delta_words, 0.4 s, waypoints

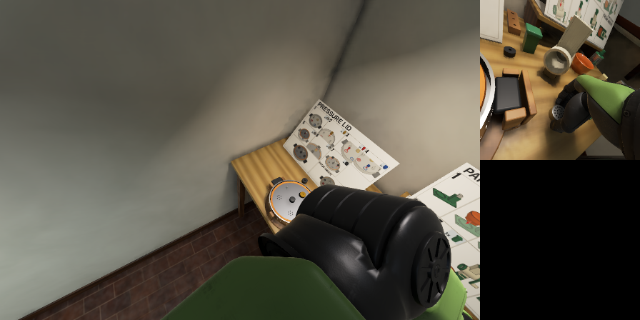R 289 794 120, 0 100 0, 96 0 -27, 35, tips 15 22 125, 23 72 126, 6 72 126, -10 40 66. Base. Head -37 54. Camera 812, 0 81 58, 100 0 0

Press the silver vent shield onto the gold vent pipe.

R right 0 tipaway 0 close 20t500509498i500494499m500495499r500500500 B500500500
